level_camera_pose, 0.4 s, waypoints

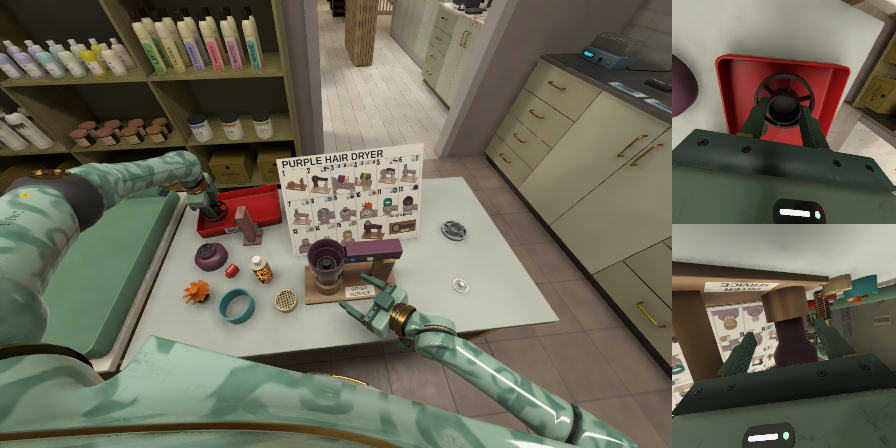R 49 562 219, -71 36 60, -65 1 -76, 82. L -425 577 520, -8 98 18, -12 -19 98, 43. Base. Head 12 52. Camera 642, 0 79 61, 100 0 0
R512640305429536560435501424082 L394644380492598518488481598043 B500500500 E500500

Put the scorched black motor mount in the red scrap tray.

L394651380492598518488481597033 E499500
